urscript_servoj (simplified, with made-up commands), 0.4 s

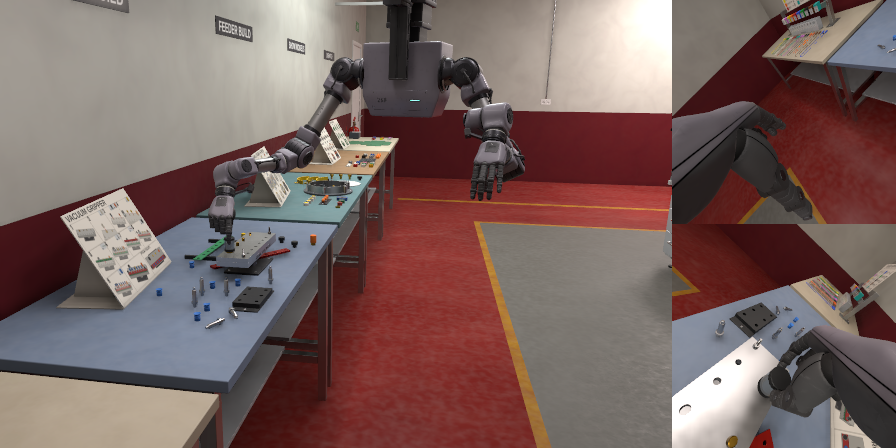R joints 21 22 68 42 -60 -38, 571 -407 126, 0 0 -100, 91 41 0, 14, tips 15 27 124, 22 68 125, 5 45 63, -12 43 56, -28 40 51. L joints 10 30 120 26 -90 14, 498 375 336, 0 0 -100, -100 0 0, 96, tips 15 12 123, 26 -105 124, 5 -106 125, -16 -106 122, -40 -102 103. Torso joints 689. Base. Camera 2029 629 615, -89 -40 -24, -41 91 1
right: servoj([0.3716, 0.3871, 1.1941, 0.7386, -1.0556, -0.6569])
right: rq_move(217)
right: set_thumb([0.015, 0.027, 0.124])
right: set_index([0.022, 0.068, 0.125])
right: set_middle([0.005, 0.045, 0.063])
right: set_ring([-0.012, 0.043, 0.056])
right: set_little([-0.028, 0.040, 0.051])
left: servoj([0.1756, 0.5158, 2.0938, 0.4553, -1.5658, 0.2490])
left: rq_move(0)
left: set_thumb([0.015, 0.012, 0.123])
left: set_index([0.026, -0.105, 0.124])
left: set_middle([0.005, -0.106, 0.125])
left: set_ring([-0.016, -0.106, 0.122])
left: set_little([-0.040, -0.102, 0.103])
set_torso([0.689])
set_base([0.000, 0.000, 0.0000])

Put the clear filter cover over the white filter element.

right: servoj([0.2712, 0.2494, 1.2991, 0.1160, -0.9468, 0.2034])
right: rq_move(253)
right: set_thumb([0.019, 0.046, 0.119])
right: set_index([0.020, 0.048, 0.119])
right: set_middle([0.005, 0.044, 0.064])
left: servoj([0.1748, 0.5158, 2.0949, 0.4553, -1.5661, 0.2496])
set_base([0.000, 0.000, -0.0005])
